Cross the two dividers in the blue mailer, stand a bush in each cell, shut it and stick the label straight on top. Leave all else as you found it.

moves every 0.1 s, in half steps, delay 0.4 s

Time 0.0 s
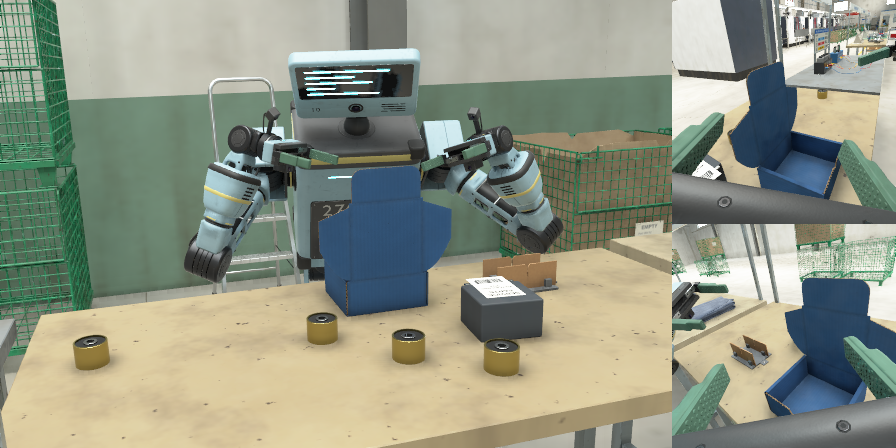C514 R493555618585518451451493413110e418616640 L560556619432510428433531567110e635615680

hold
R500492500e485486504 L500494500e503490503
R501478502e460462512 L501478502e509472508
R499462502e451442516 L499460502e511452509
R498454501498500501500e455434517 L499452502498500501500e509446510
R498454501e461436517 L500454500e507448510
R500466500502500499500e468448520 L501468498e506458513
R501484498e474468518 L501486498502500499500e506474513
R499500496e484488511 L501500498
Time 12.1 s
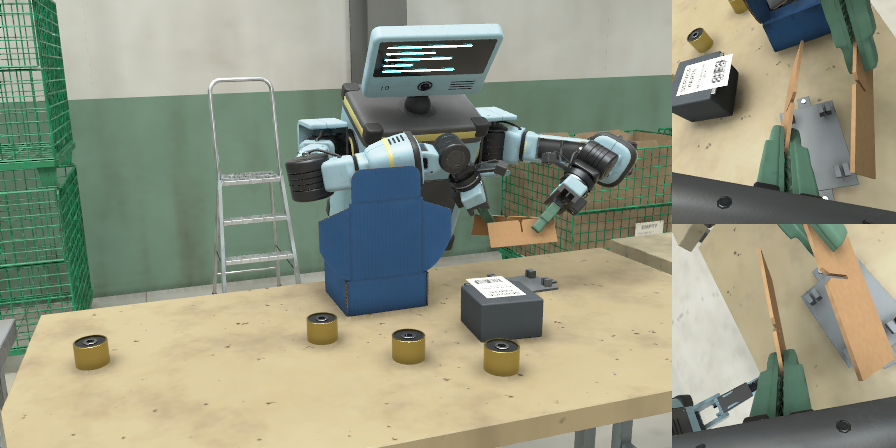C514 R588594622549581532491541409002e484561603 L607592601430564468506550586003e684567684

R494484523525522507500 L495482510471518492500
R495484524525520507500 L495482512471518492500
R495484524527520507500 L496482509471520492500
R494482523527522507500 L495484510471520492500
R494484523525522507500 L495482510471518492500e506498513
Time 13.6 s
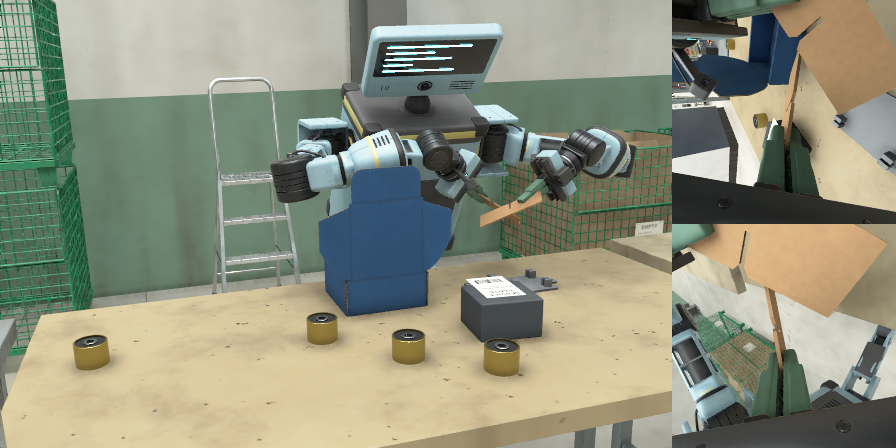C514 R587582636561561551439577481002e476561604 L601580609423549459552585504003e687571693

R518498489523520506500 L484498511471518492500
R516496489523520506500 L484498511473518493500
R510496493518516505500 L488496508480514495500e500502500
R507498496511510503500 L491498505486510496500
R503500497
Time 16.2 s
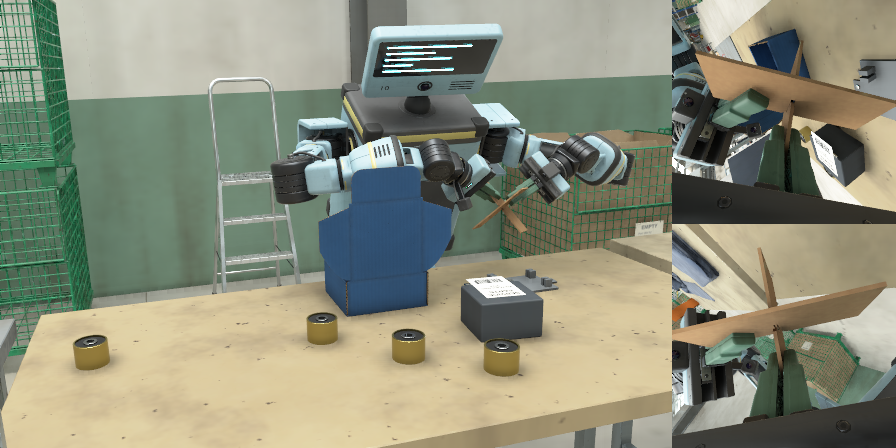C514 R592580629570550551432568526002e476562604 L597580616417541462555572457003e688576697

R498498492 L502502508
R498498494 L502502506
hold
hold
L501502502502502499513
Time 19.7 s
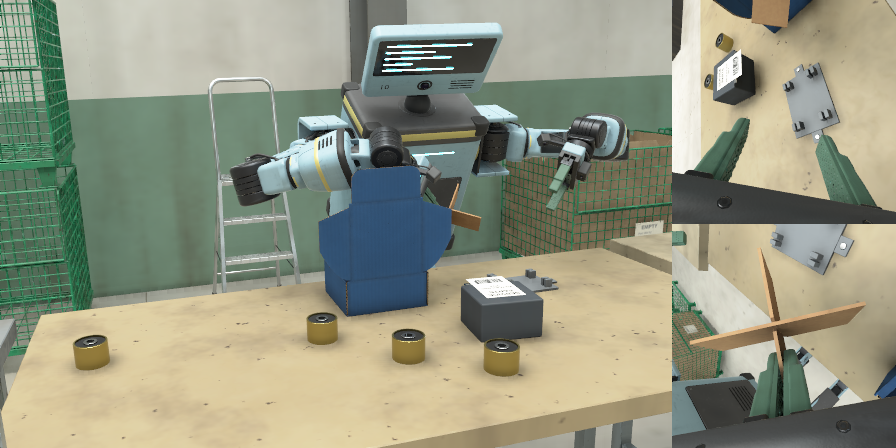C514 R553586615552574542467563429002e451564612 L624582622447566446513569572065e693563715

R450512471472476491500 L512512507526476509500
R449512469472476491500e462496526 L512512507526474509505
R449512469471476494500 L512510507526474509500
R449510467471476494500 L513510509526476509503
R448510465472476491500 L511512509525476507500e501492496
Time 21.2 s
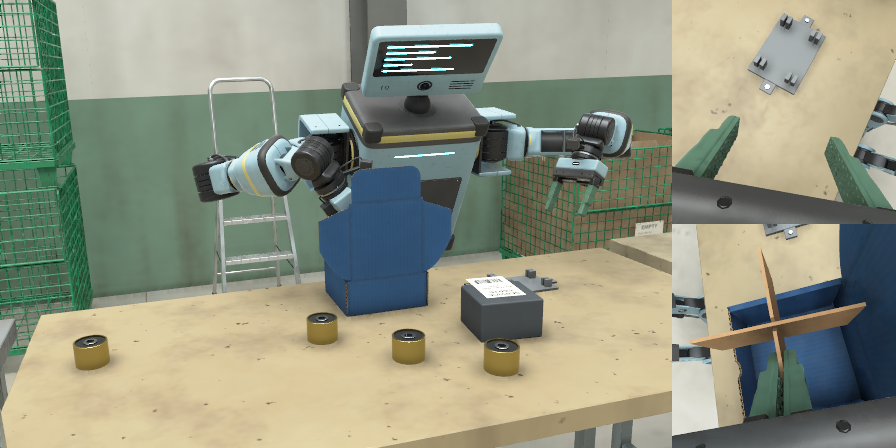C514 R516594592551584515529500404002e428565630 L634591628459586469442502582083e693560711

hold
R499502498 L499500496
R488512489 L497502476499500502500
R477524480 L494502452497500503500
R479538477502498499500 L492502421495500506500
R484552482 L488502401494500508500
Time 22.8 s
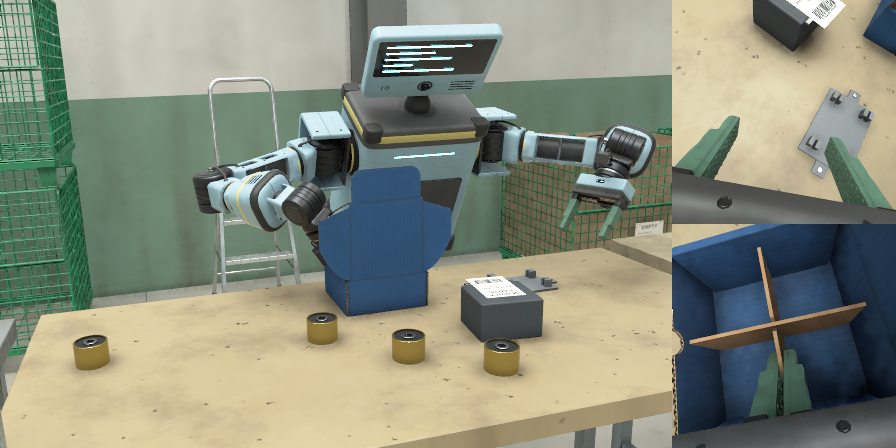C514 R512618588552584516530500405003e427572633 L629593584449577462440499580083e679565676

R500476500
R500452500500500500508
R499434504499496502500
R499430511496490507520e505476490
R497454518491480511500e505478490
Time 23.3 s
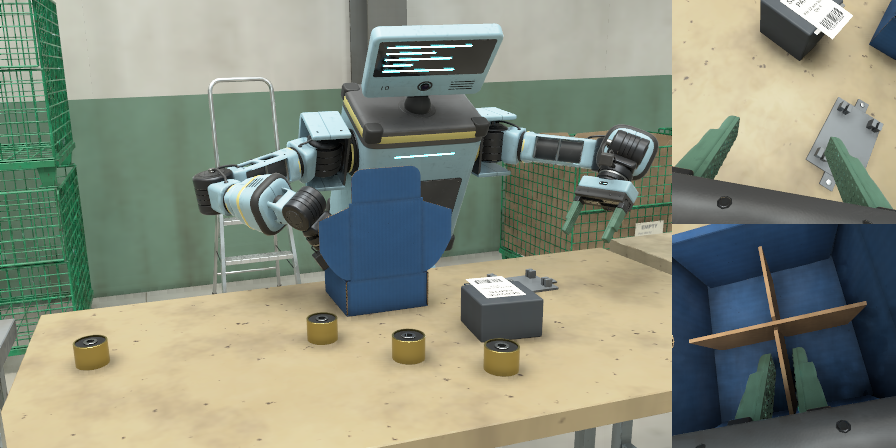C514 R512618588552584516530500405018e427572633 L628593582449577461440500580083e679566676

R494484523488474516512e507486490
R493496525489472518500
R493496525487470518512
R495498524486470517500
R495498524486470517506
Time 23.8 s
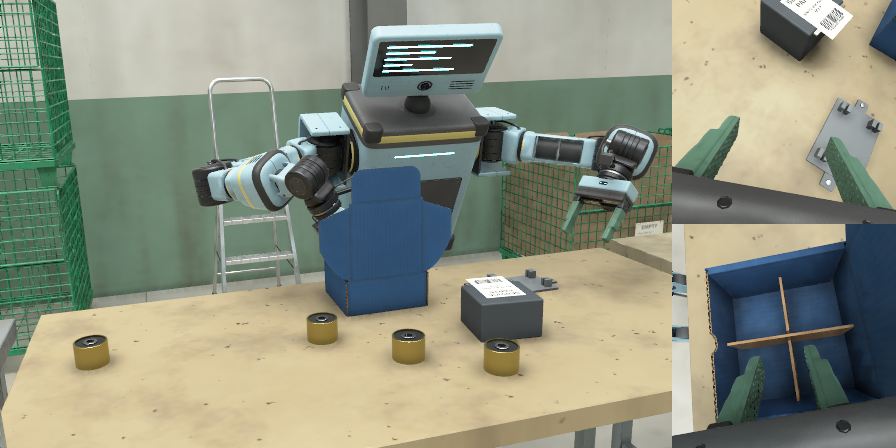C514 R511604590544588516540497408046e428567631 L628593582449577461440500580083e679566676

R492498523487472518500
R492496523487472518507
R494496523488470516500
R494496523488470516506
R492496521487472518500
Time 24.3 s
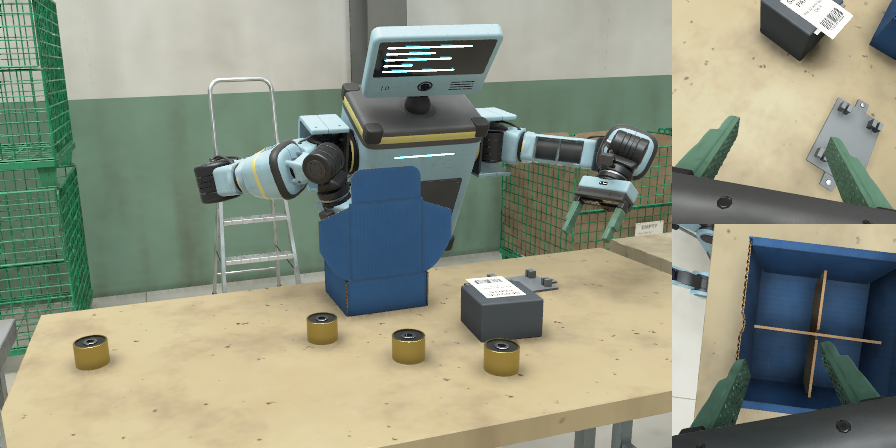C514 R510603596526596514562494422069e429566629 L628593582449577461440500580083e679566676

R493496519488474516500
R496498516491480513500
R497498511494486508500
R497498505497494503500
R498500501499498502503
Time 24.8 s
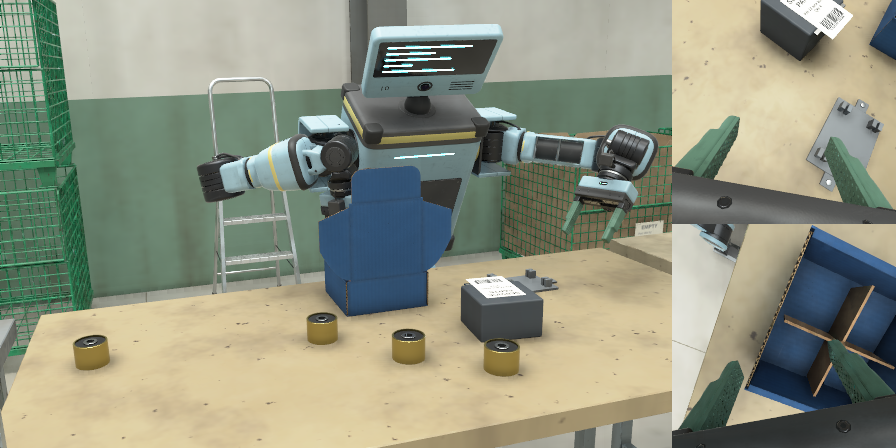C514 R507602603505600504583498445082e432564626 L628593582449577461440500580083e679566676

R500500500
hold
hold
hold
B500499500
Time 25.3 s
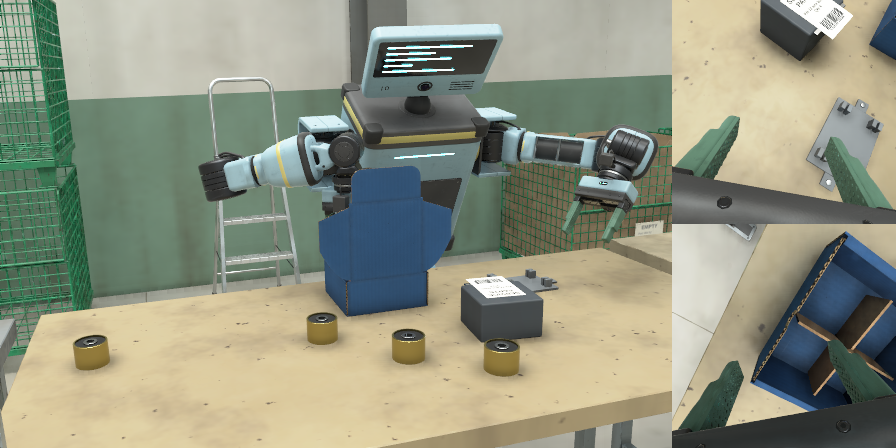C514 R506601605500600500588500453085e433564625 L628593582449577461440500580083e679566676

B502496500
B504492500
B506487500
B507483500
B509480501
B511477501
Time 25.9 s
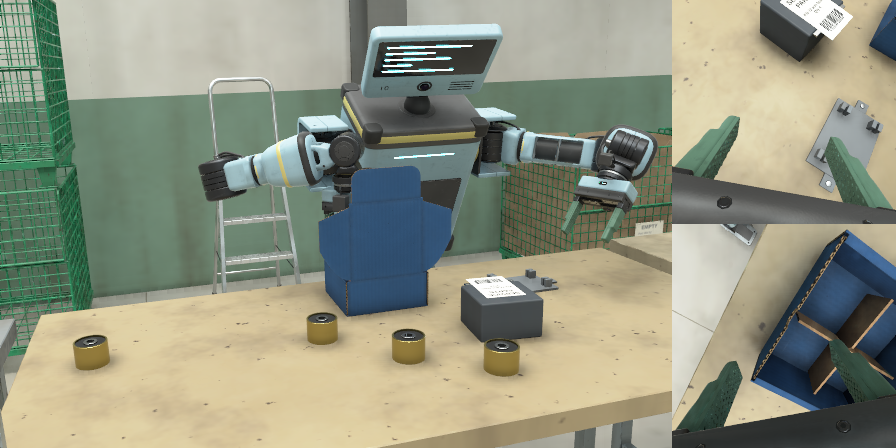C514 R505601604499600500588500453085e432564624 L627593581449577461440500580083e678566674

B512474500
B513471500
B515468501
B516466501
B517465501
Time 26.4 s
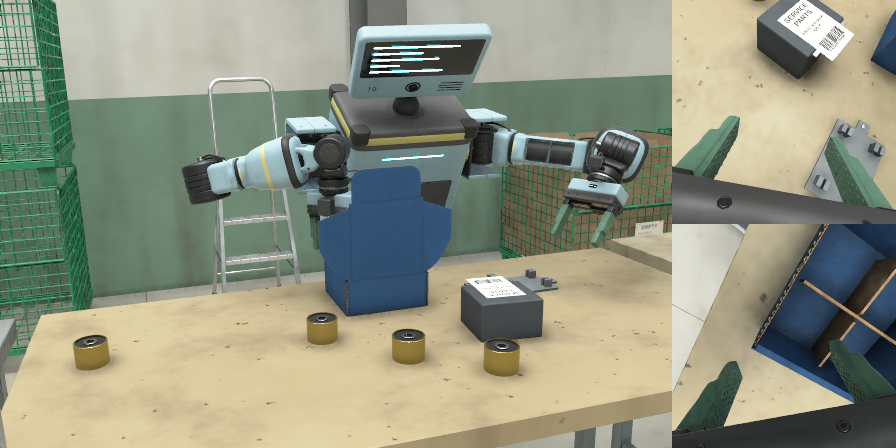C514 R496601595499600500588500453085e422564615 L618593573449577461440500580083e668566666

B517464501
B517463501
B517463500
B517463500
B517463501
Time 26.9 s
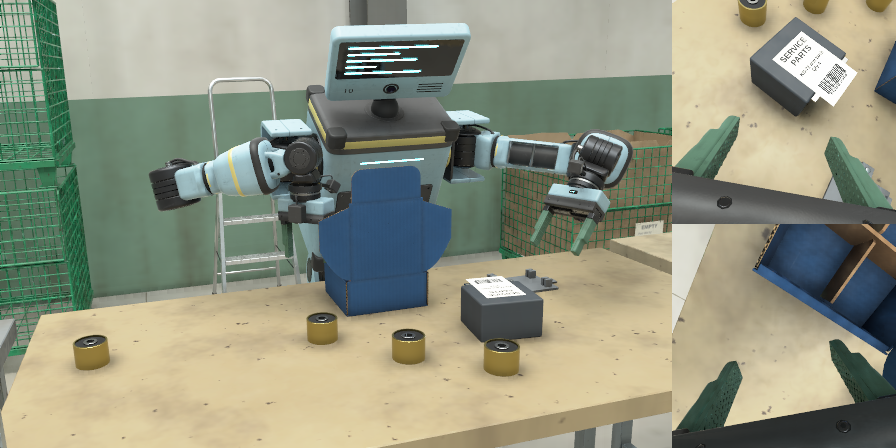C514 R480601581500600500588500453085e407564601 L603593559449577461439500580083e653566653

B517465501
B516467501
B514469501
B513471501
B512473500
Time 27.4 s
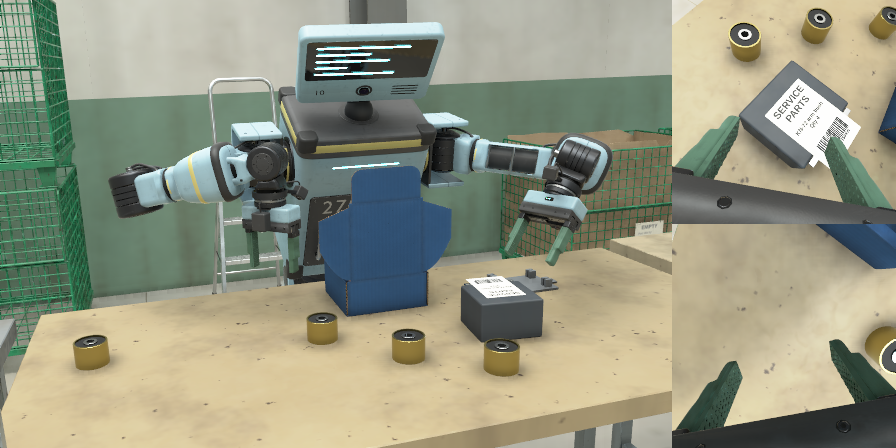C514 R464601566500600500588500453085e391564585 L586593544449577461439500579083e636566638

B511477500
B509481500
B507484501
B506488501
B504492500
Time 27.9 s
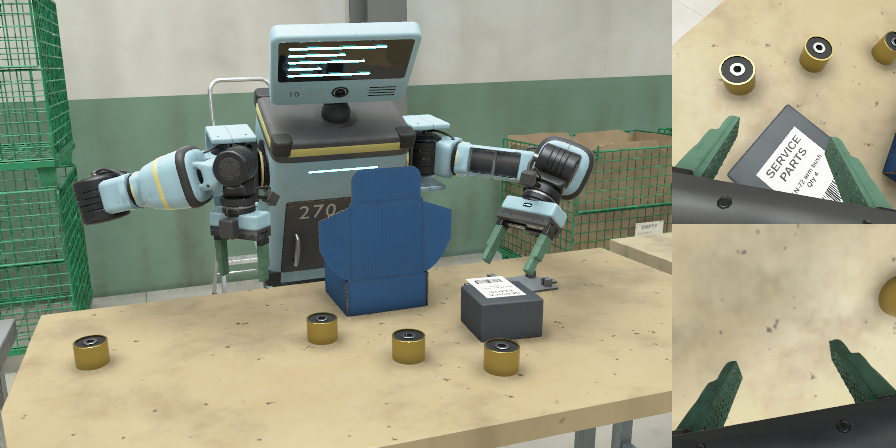C514 R451601554500600500588500453085e378564574 L573593533449577461439500579083e623566627

hold
hold
hold
hold
hold
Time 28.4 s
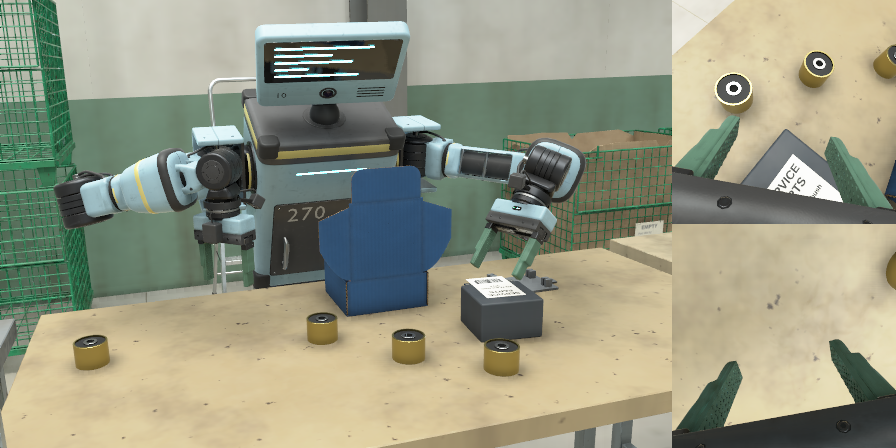C514 R447601550500600500588500453085e373564569 L569593528449577461439500579083e619566623

hold
hold
R522498491 L501506483
R548498480 L503512462
R576498467 L507522440
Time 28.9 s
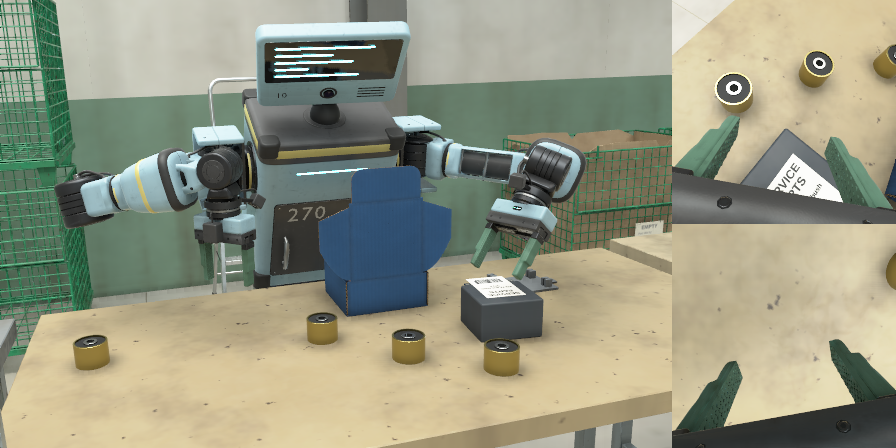C514 R447601550500600500588500453085e373564570 L569593529449577461439500579083e619566623

R593496461e586490444 L510526426
R601494460e591476448 L511526422
R601494462e595482456 L510524426
R601498467e600492463 L507518444
R597502474e592498471 L503514462
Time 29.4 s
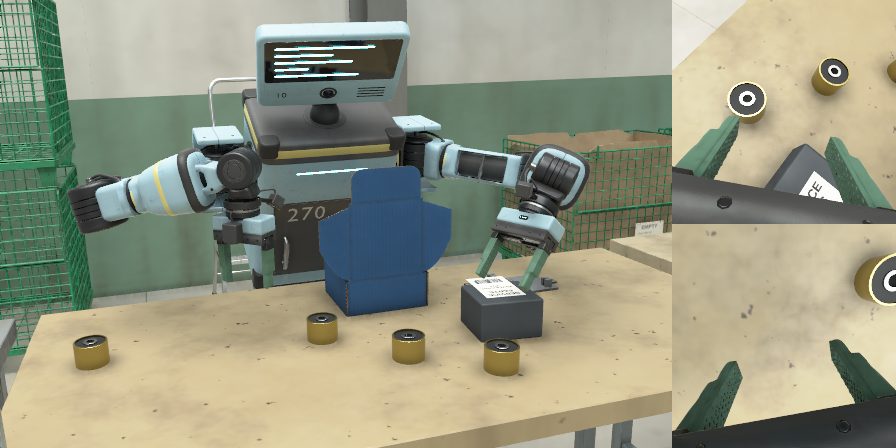C514 R462600544499600501588501453085e388564559 L570597517449577461439500579083e611567613

R578506488e568500482 L503504480
R553510497
R527504500 L500498500
R507502502499500498500
hold
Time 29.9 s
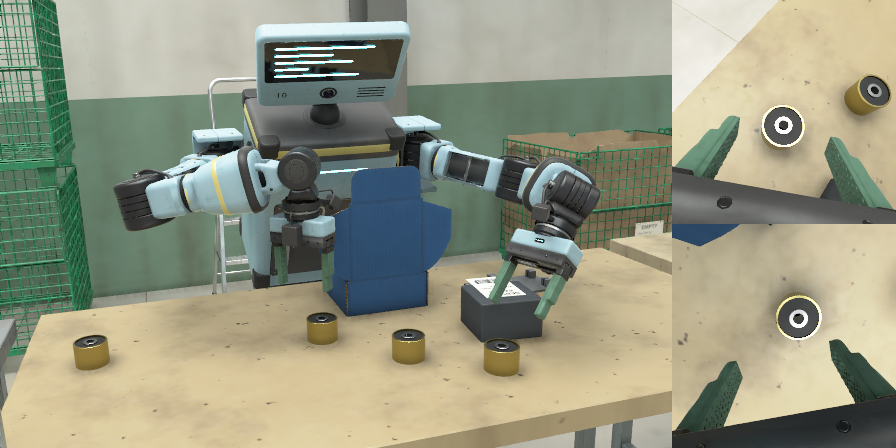C514 R488600537499600501588501453085e413561550 L572602504449577462439499580083e598567602

hold
R499520502500500500497 L495520497500504500500
R497542505500500500492 L488544495500506500497
R497558505 L479564492500508500500
R499562502499500498497 L476570490500508500497
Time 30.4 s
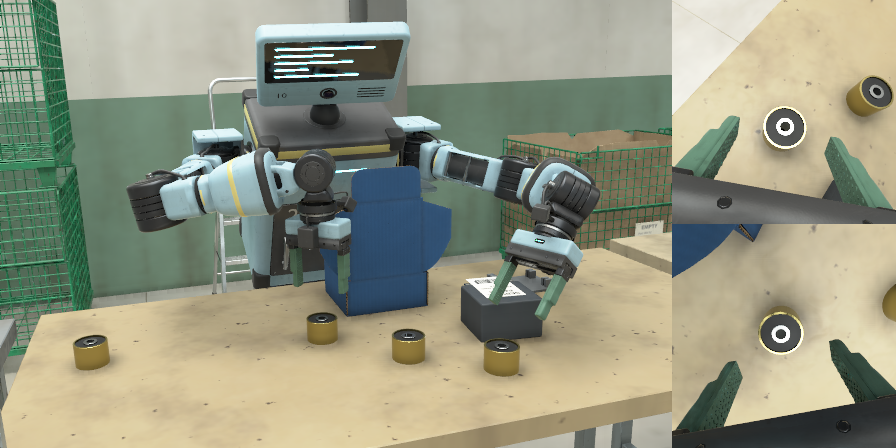C514 R491601537500600500588500453085e416561549 L572601504449577461439500579083e599567602

R499556502 L476562488500506500500
R499544502500500500500 L478550488500502500497
R500526500 L480540489
R500514500 L485534490
R500506500 L491518492
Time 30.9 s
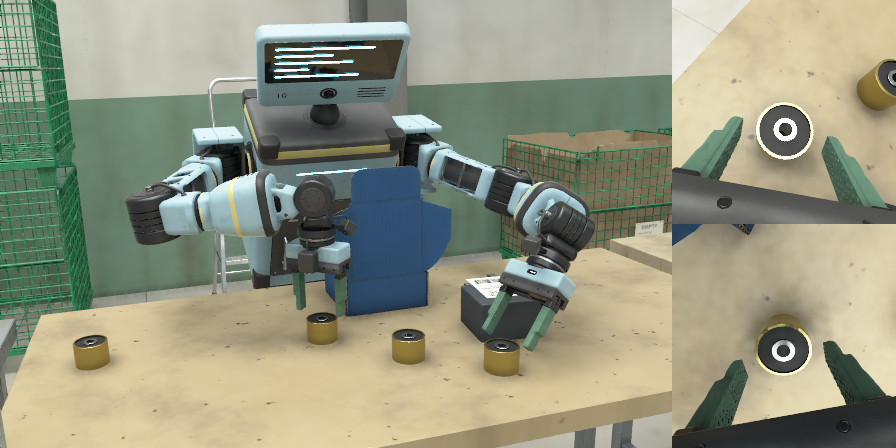C514 R491615538501600500589500453074e414569550 L567617501446577465445500583077e591573598

hold
hold
R500500500500500500460 L502498501499500498460
R500500500500500500460 L502500499499500498460
R500500500500500500461 L500500500500500500460
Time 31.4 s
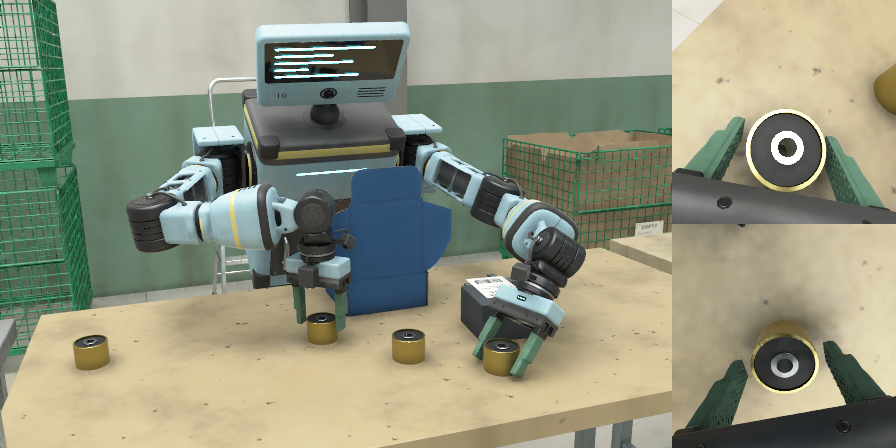C514 R491619538501600500588500453074e414571550 L563624499446577465445499583074e585576595

L498500501500500500471
hold
L500500500
R500496500 L500496500
R500478500 L500474500
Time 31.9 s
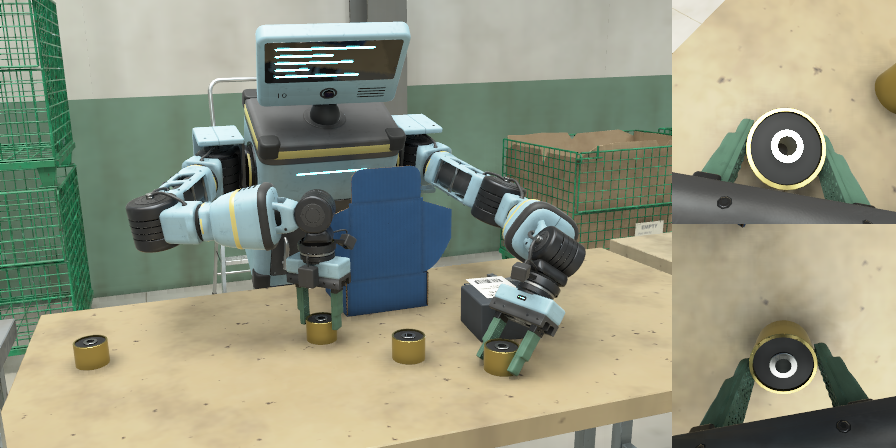C514 R491619538500600500588500453058e414571550 L563624499447577464445500583058e586576595

R500454500 L500446500
R501430502 L500416500
R497414505 L504400505
R485412519e485452500 L523410522499496502500
R469424538e464442506 L543436546501490502500
R459446560e455452511 L563466565501484502500
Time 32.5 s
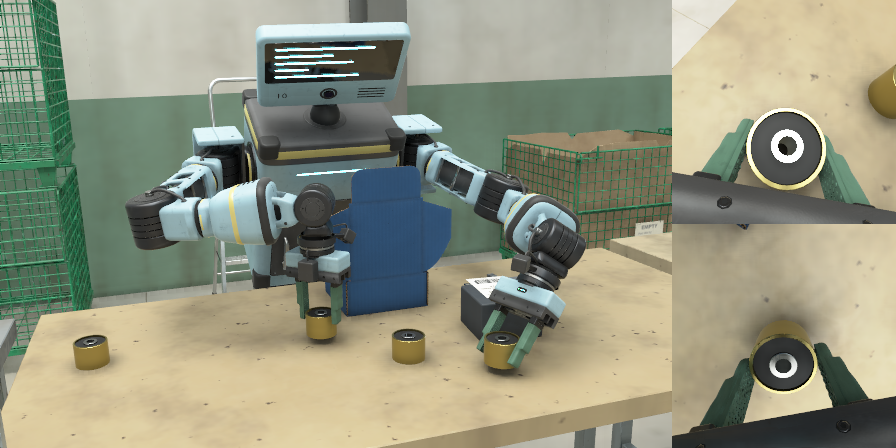C514 R491613538500600500588500453057e414567550 L563617499447577465445500583058e588571596

R456464577e454472513 L572486577500480500500
R456478586 L576502582501480502500
R463484588 L575500580501480502500
R488486589 L577500580501480502500
R517486589 L577498580500480500500
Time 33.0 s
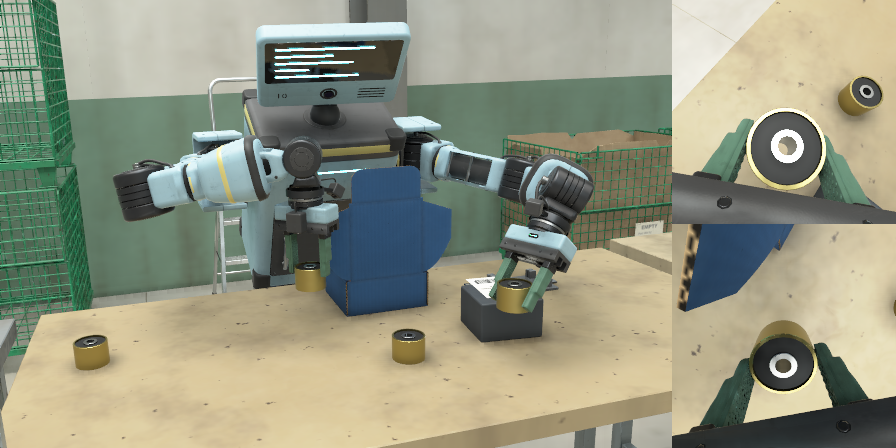C514 R484594548500600499588499453057e405555552 L574599510451577459437500578058e609567611

R545488576 L580500581500480500500e547492597
R561488559502500499500 L579500579501480502500e539488599
R554492543 L577500580501480502500
R537494527 L575504578500480500500
R518496513 L566520570500482500500
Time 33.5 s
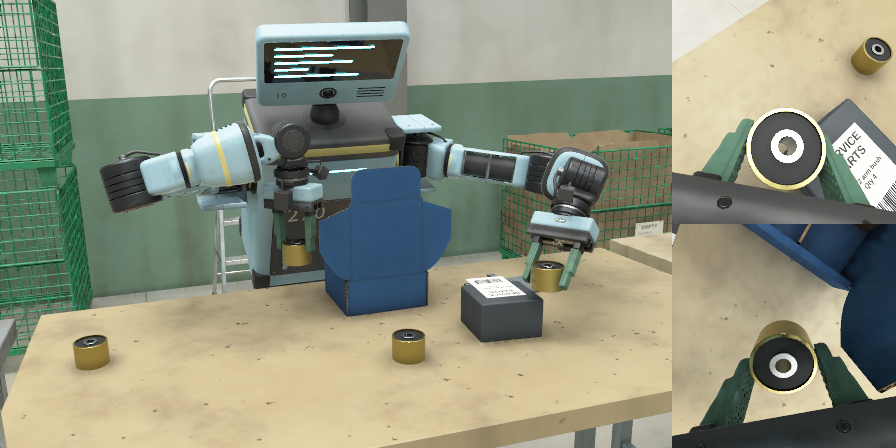C514 R480590571500600499588499453057e409551551 L595599532460577450423501564058e626568638

L554544557500486500500
L533572534502492499500
L512586511
L500574500500500500500
L500550500
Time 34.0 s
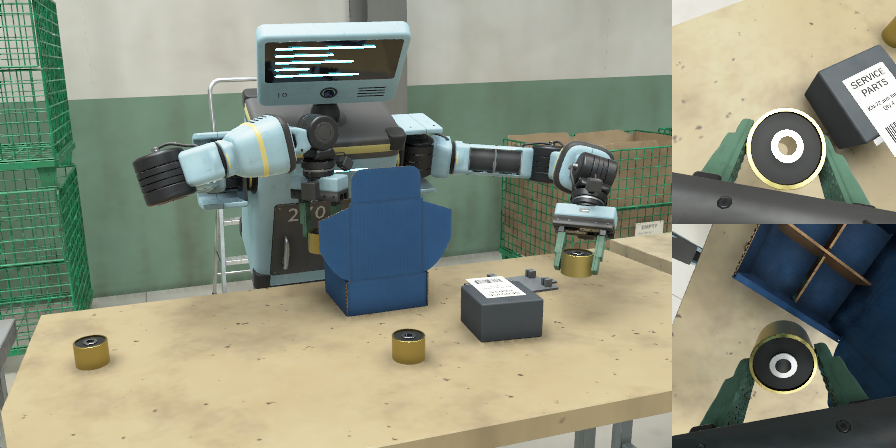C514 R491589580500600500588499453057e420549549 L615603553469576443412500548058e632566662

L501534502
L500526500500500500518
L498516501
hold
hold
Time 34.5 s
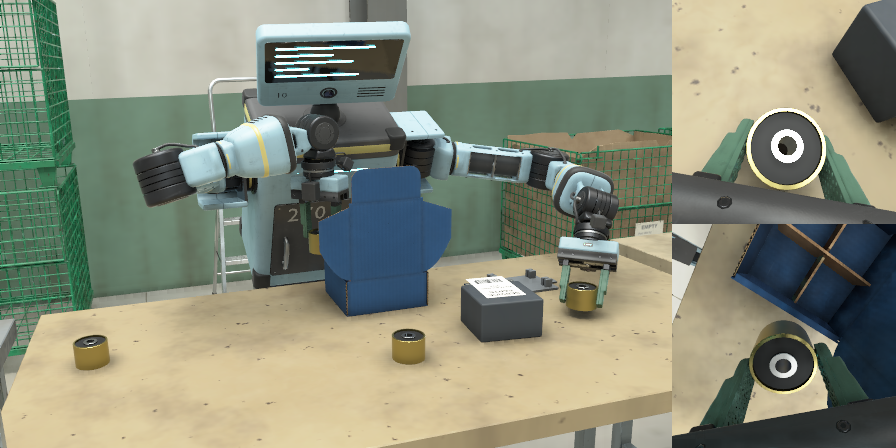C514 R491589580501600500588499453057e420550549 L618621555470577443411500546058e632571663

hold
hold
L500496500500500500503
L502478501
L502458506500500500507
L493434510500502500500
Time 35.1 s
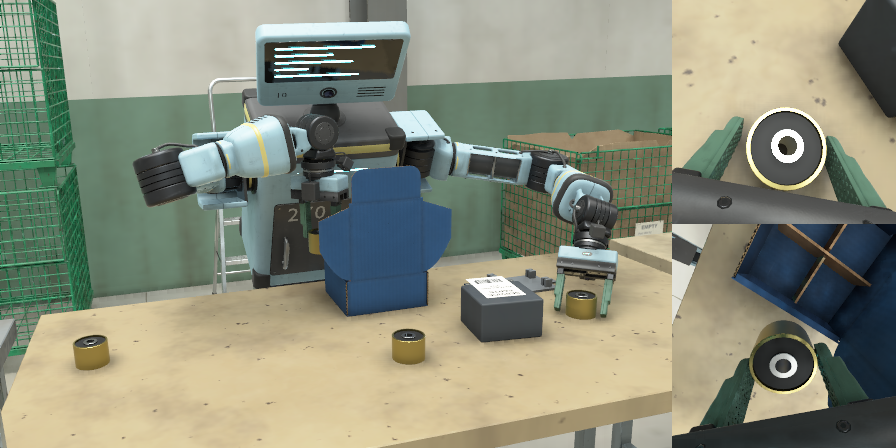C514 R491589580501600500588499453057e420550549 L618624555470577443411500546076e632572663

L480422516501506498500
L453434526505514496500e503474510
L427454534507522496500e502478508
Re496490501 L414462535508526493500
L411466538508526493500
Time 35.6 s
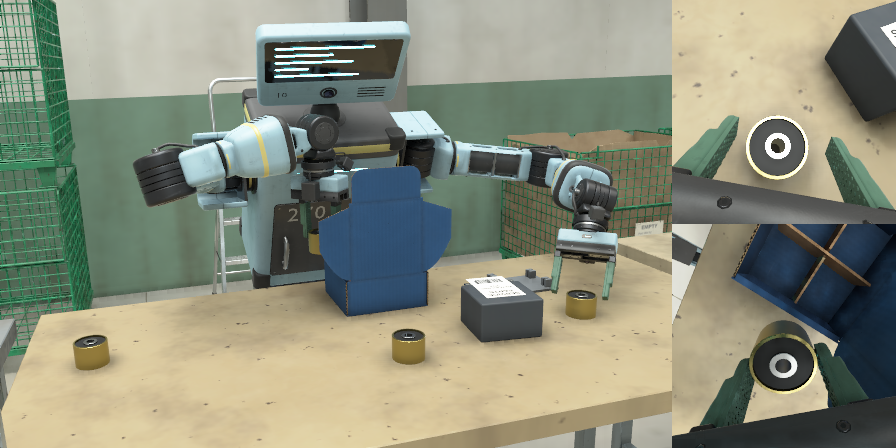C514 R491589580501600500588499453057e420550549 L616611558470577444412501548085e632568665

L411464538507526494500
L413466538508526493500
L414466535509524495500
L422468533507522496500
L441476526505518496500
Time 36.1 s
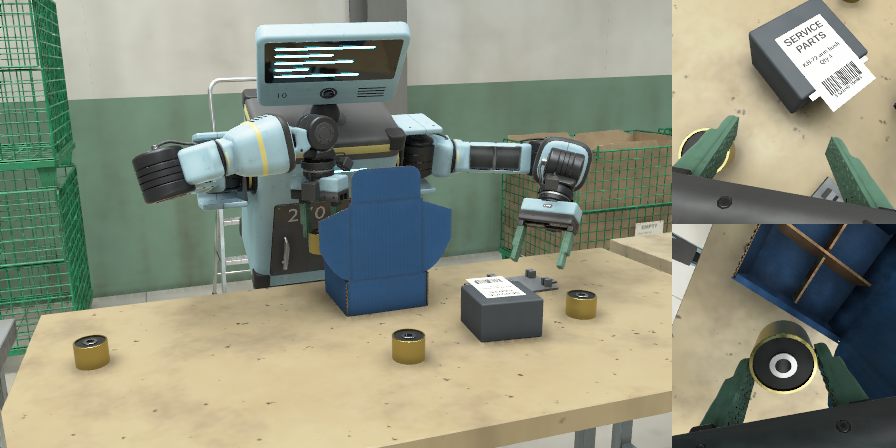C514 R491589580501600500588499453057e420548550 L594599568463582457425502567085e633564665

L459484518504512499500
L479492508502506499500
hold
hold
hold
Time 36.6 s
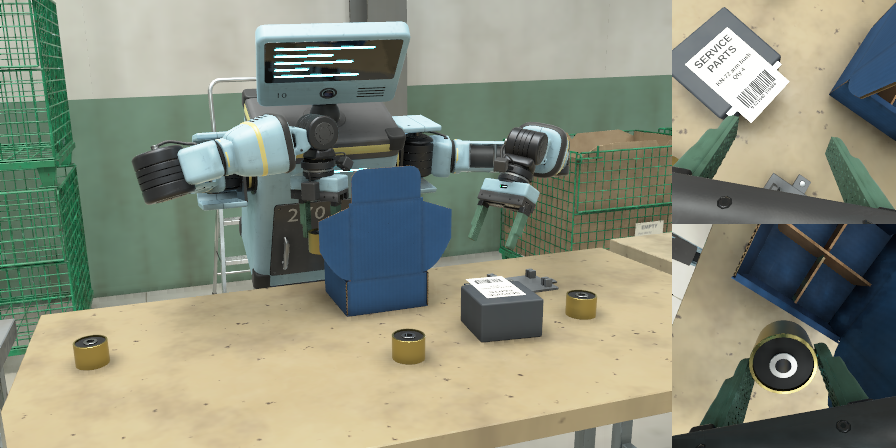C514 R491589580501600500588499453057e420548550 L575592575460586469438500579085e632562659

B496502500
B486509500
B473516500
B464521501
B464521501
B474516500
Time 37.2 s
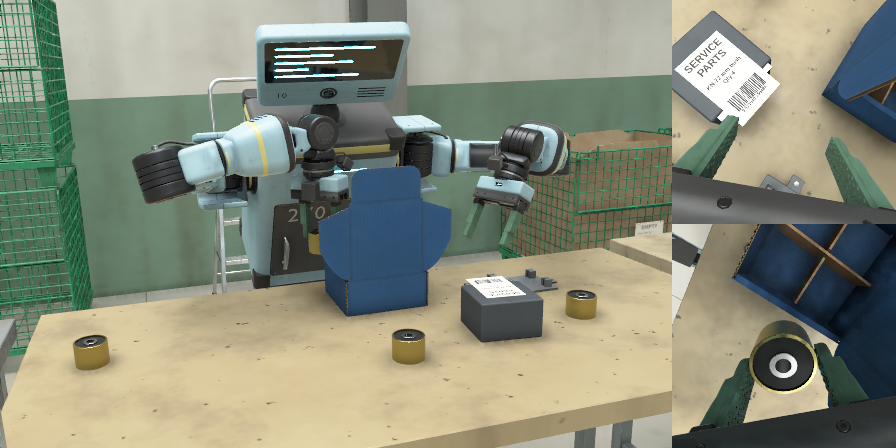C514 R491589580501600500588500453057e420548552 L575592576460587469439500579085e633562661

B488507500
hold
hold
hold
hold
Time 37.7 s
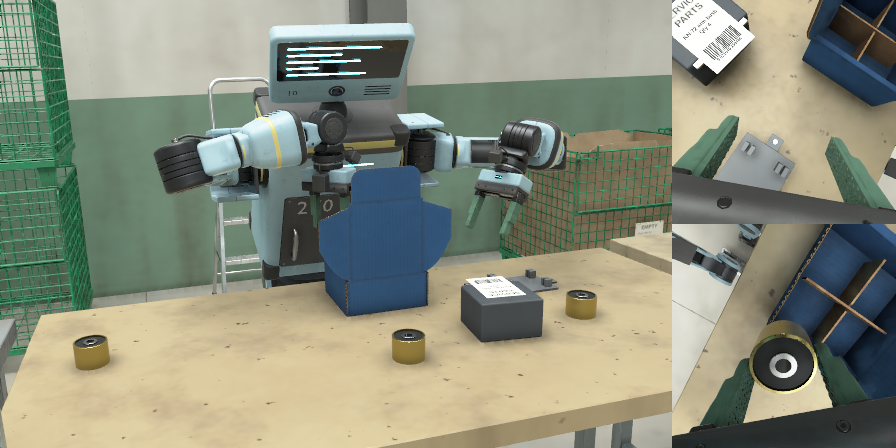C514 R496588601500600499589499454057e425548570 L580591597460586469439501579085e637562679

hold
hold
hold
R512508497
R527518494
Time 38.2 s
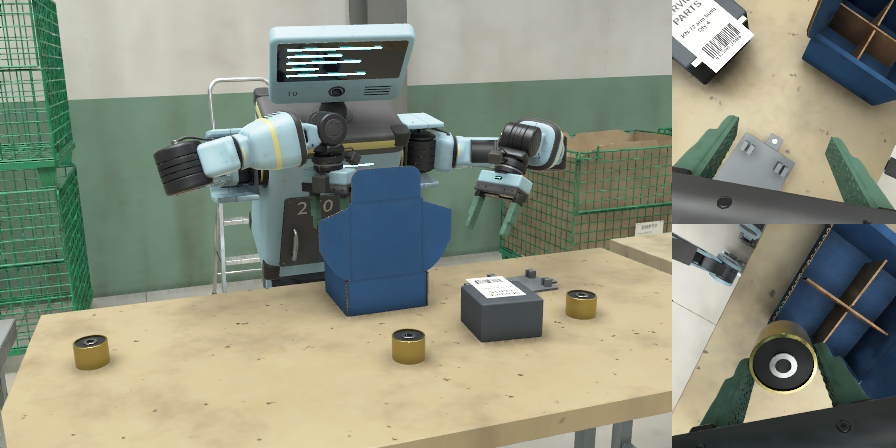C514 R495589599501600500589499454057e424548569 L580592595460586469439500579085e637562678

R539528491
R545532489
R537528491
R525518493500500500500
R512508497
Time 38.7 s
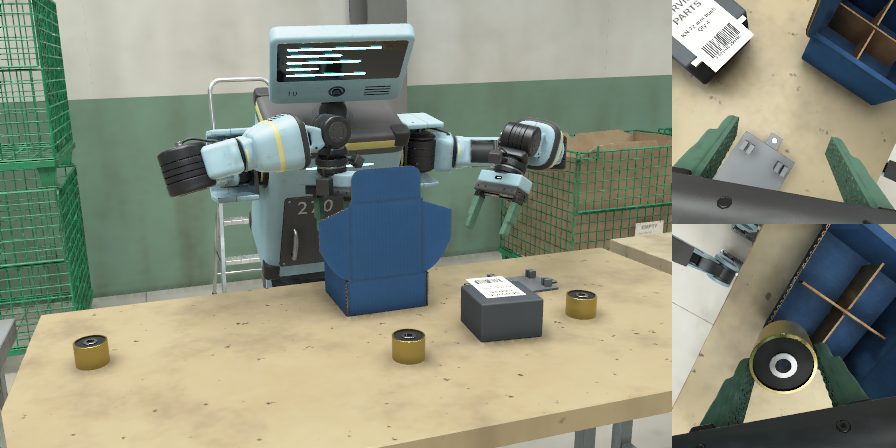C514 R499592598500600500589500454057e429551568 L579592595460586469439500579085e637562678

hold
hold
R496516499 L508502493501508496500
R492536500500502500500 L518506482500516492500
R493550498 L528510473501522489500
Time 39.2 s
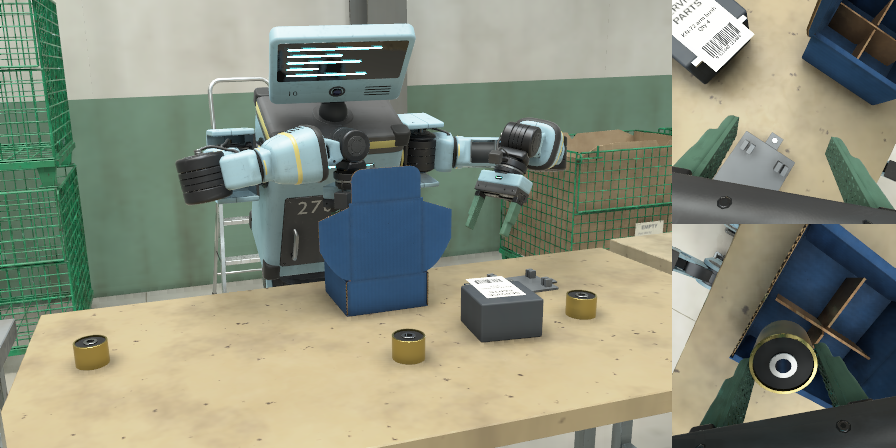C514 R507597596500600500589500454057e434553568 L580592595460586469439500579085e637562678

R498554499 L534512467502528487500
R500546500 L539512464501532483500
R500536500 L539512464501534483500
R500530500 L539512464501532483500
R500528500 L541512463499532484500
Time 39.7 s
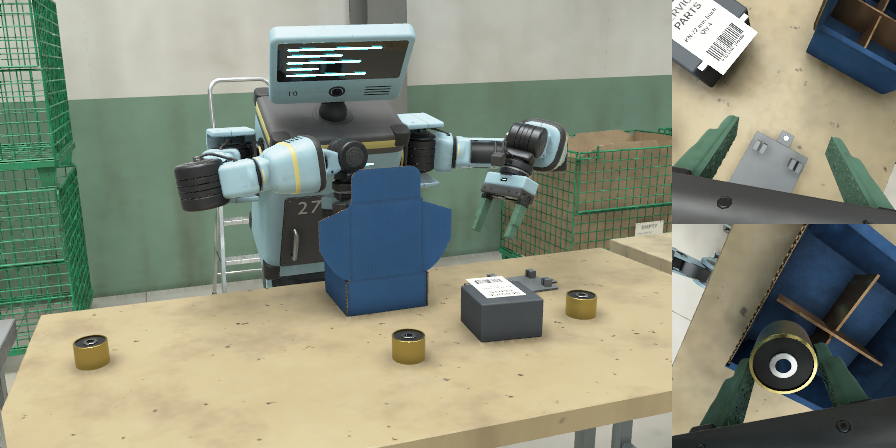C514 R505606596501600500588500453057e433560568 L584593591462589475450503587085e636563671

R500528500e502508501 L541512463499532484500
R500526500501500502510 L541512463501532483500
R502514499498500501504 L539510464501532483500
L541510461501532483500
R498502501 L541512461501532481500
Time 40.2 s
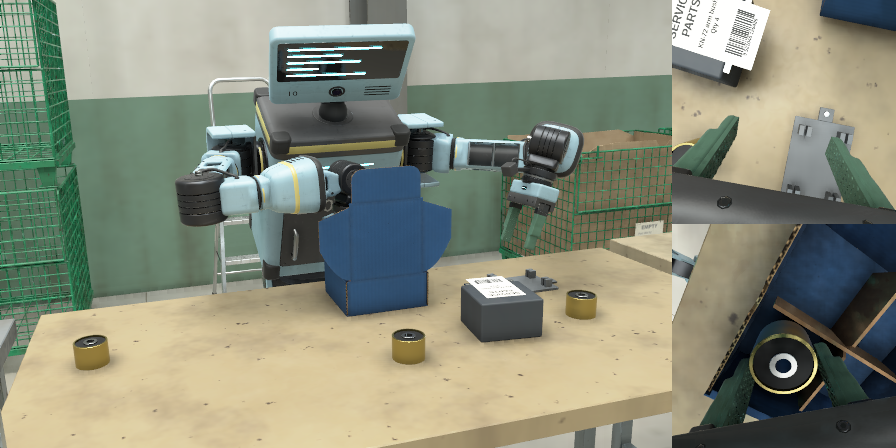C514 R506616596500600500588500453057e432565568 L595597581470595487481508598085e632563658

R498498499 L541512461501532481500
R500478500 L541510461499532484500
R500452500 L543510461499532484500
R500428500 L541510463501532483500
R495418497502502499503 L537510464501530483500
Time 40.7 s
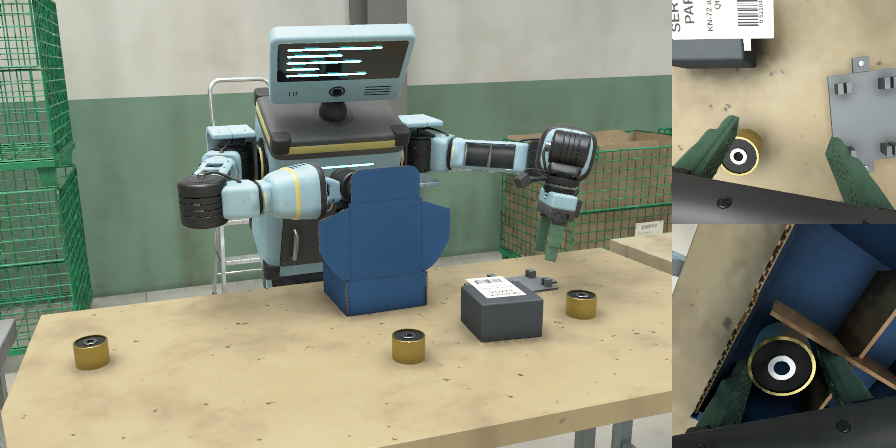C514 R506619596500600499588499453062e433565568 L607600570483599496513506599085e626562646

R473438485505510494500 L529508471500524487500
R447464469507518490503 L520504482500516492500
R427488457508524485500 L510502491
R417502449510528483503
R417508445510530483500e369518542 L500500500
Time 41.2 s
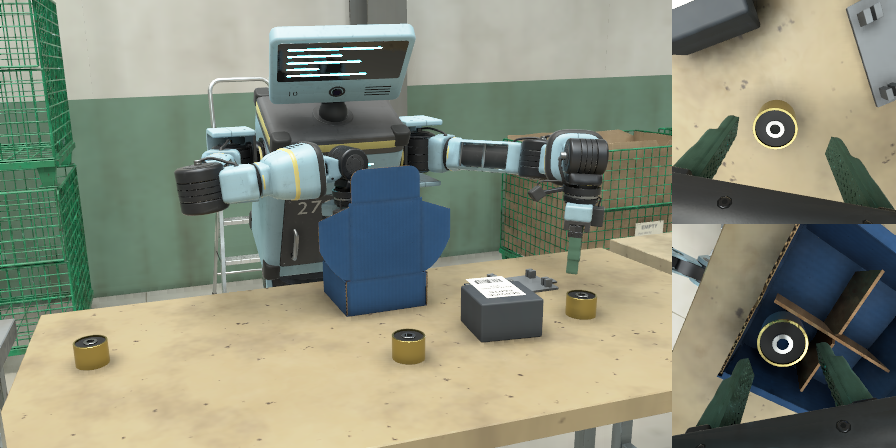C514 R505603595501600500587499451064e429557568 L617603560497600500542501591085e618560635

R427508442510530483503e387514549
R444508435510530483500e411516547
R462508426510530483503e438514537
R492508415510530483500
R519506407510530483503
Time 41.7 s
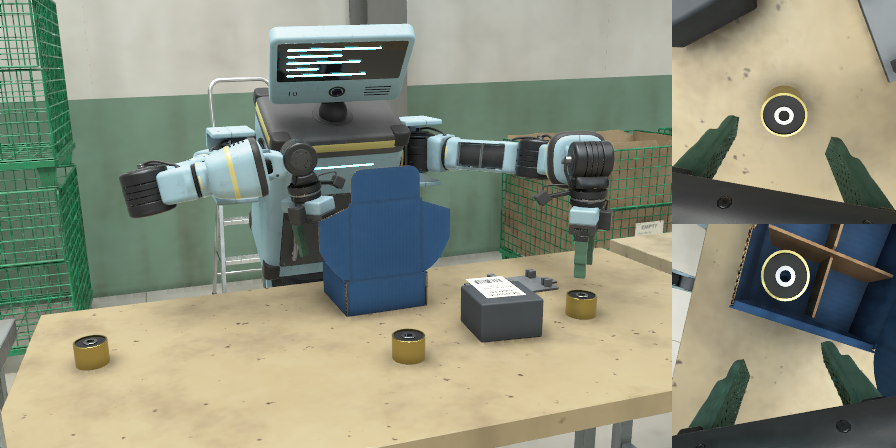C514 R484601582517598506572492431073e395561577 L619603558500600500547500588085e618559634

R539506405510528485500
R554506407508528485503
R564504411506528484500
R569502415506526484500e559508473
R575500420508526485500e567504472
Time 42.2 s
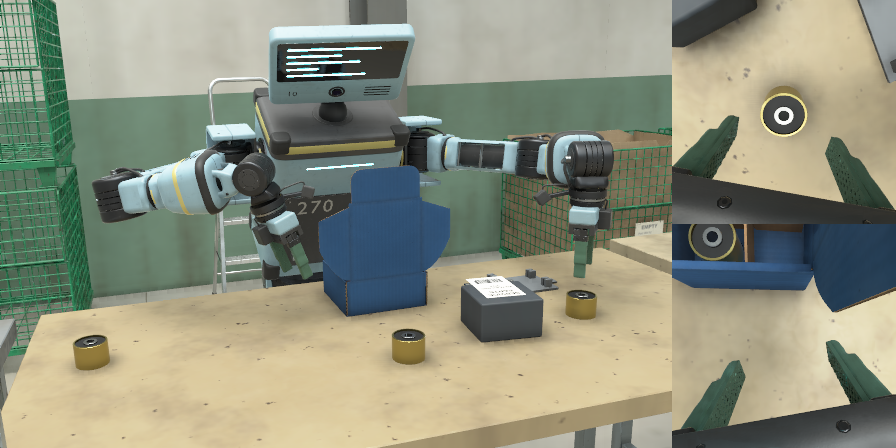C514 R481603560536593509548490413079e390566580 L619603558500600500547500588085e618560635

R580496423508526485500
R583496426506526486500
R583494428506526484503
R582494430506526484500
R577494436506524486500
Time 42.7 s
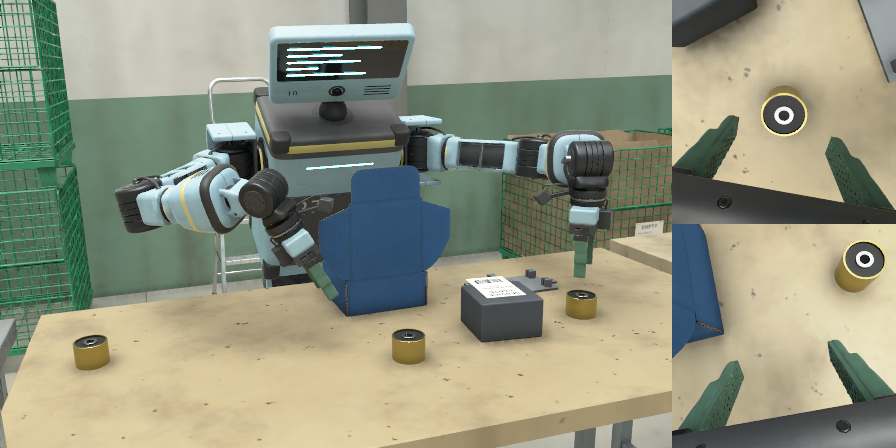C514 R499604536551586506523493403082e408568572 L619603558500600500547500588085e618559635

R563494451505518490500
R542494467502512493500
R522496483
R509498495499502498500
hold
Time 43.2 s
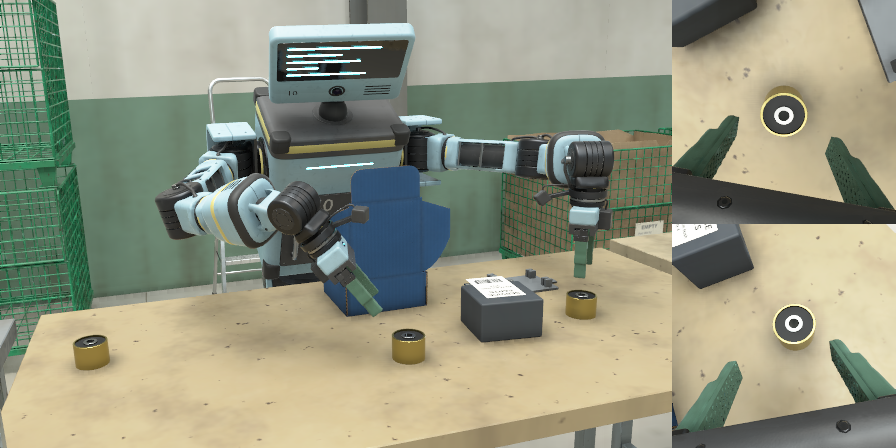C514 R520602517562578499499499400085e429570568 L619603558500600500547500588085e618559635

hold
R506520505500500500497 L500518500500502500497
R513542509500500500495 L502536499500502500492
R520562511 L502552499
R524568510500500500496 L502556499
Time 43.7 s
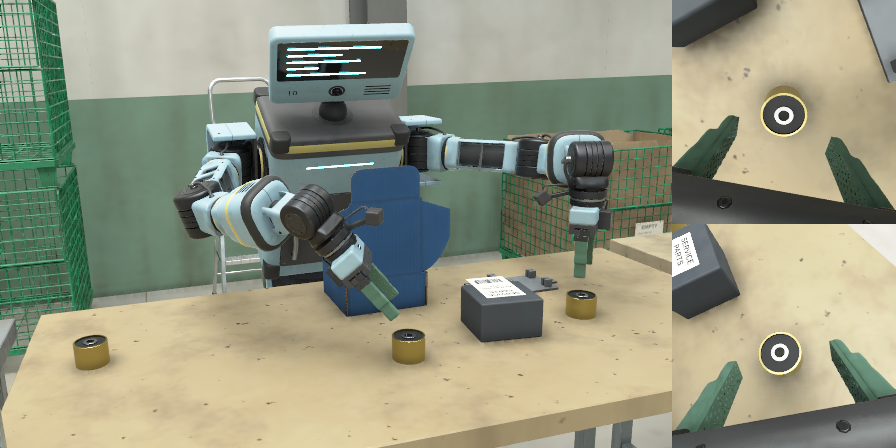C514 R525602514564577497496500400085e432569568 L619603558500600500547500588085e618559635

R525564507 L500550500
R526550503 L500534500499500498496
R523540500 L500520500
R518532499 L500512500500500500500
R510520499 L500506500
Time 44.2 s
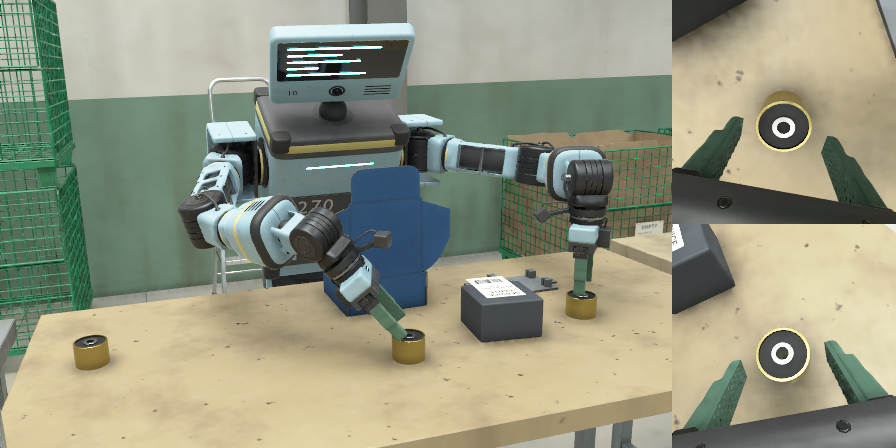C514 R529615516564576498496501400076e436577570 L620615558500600500547500588077e618565635

R502506499498502501497
hold
R500498500500500500500 L500500500500500500460
R500500500500500500460 L500500500500500500460
R500500500500500500460 L499500498500500500467
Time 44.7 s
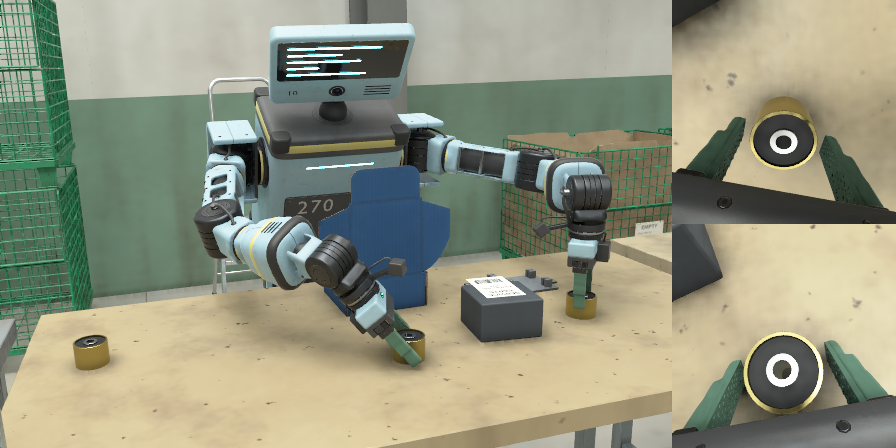C514 R534624517564576497495500400076e441580571 L620619558500600500547500588073e618567635

R498500501501500502471
hold
R500500500 L500500500
R498498501 L500496500
R488486503 L500476500
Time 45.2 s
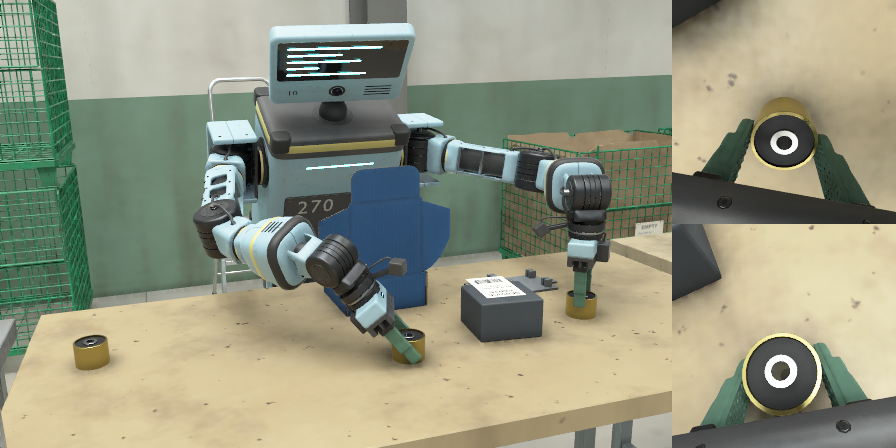C514 R534624517564576497495500400057e441580570 L620619558500600500547500588058e618567635

R471472506 L499452502
R443472510 L487432514
R420484517 L473426531
R410492520501498498500 L455446555e534478544
R412496519e410500514 L442472573e540490557
